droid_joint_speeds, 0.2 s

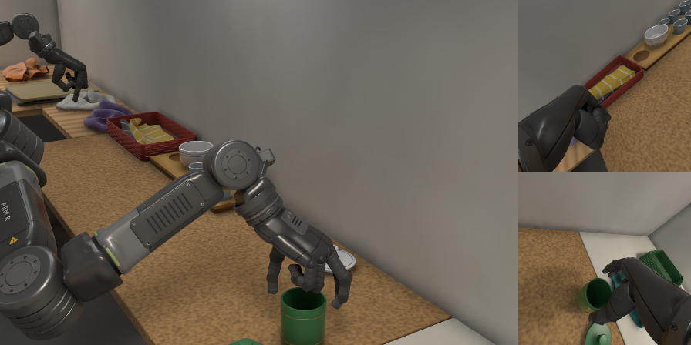R joints 141 121 -102 105 -129 88 -138, 271 -697 93, 5 2 -100, 43 -90 0, 83, tips 15 -2 124, 24 96 126, 6 96 125, -10 40 66, -21 39 60. L joints 105 72 -79 95 100 -68 -2, 539 353 153, -4 -9 -99, -90 44 0, 0, tips 21 -44 81, 17 -48 125, 6 -43 74, -10 -40 66, -22 -39 60. Torso joints 167. Base. Camera -392 -1237 602, 68 65 -35, 69 -72 0

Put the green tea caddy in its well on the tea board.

[0.09, 0.05, -0.10, 0.01, -0.06, -0.03, -0.02, 0.14, 0.000, 0.000, 0.000, 0.000, 0.000, 0.000, 0.000, 0.000, 0.000, 0.000, 0.000, 0.000, 0.000, 0.000, 0.000, -0.01, 0.00, 0.00, 0.00, 0.00, 0.01, 0.00, 1.00, 0.000, 0.000, 0.000, 0.000, 0.000, 0.000, 0.000, 0.000, 0.000, 0.000, 0.000, 0.000, 0.000, 0.000, 0.000, 0.002, 0.000, 0.000, 0.00]
